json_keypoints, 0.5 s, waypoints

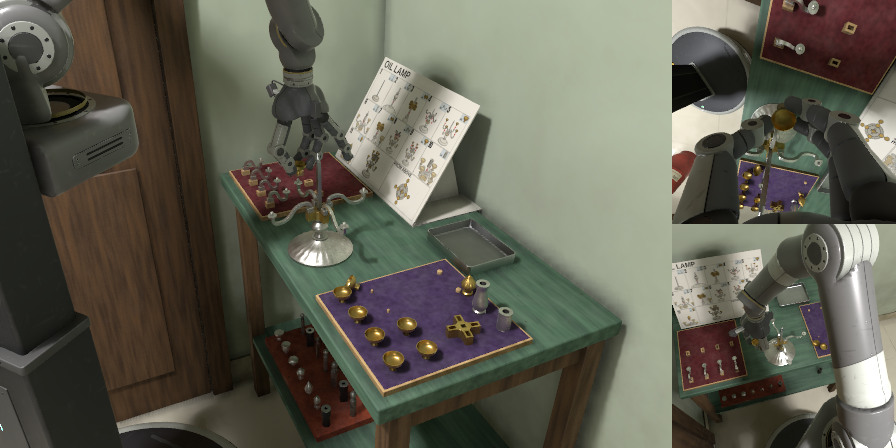R 503 -180 163, 0 1 -100, 90 -43 0, 24, tips 0 -26 175, 30 9 178, 0 22 178, -30 105 171. Base. Camera -516 -772 712, 77 38 -51, 44 -90 -1
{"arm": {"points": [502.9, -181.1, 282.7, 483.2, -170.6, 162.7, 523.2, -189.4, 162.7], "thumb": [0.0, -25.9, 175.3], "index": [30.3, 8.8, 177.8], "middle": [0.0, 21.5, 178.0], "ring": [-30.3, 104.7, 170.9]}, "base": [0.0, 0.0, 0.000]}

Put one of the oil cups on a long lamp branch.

{"arm": {"points": [502.9, -181.1, 279.4, 489.9, -173.8, 159.5, 516.3, -186.3, 159.4], "thumb": [0.0, -22.7, 174.8], "index": [30.3, 7.2, 176.9], "middle": [0.0, 18.3, 176.9], "ring": [-30.3, 104.3, 171.4]}, "base": [0.3, 0.0, 0.000]}
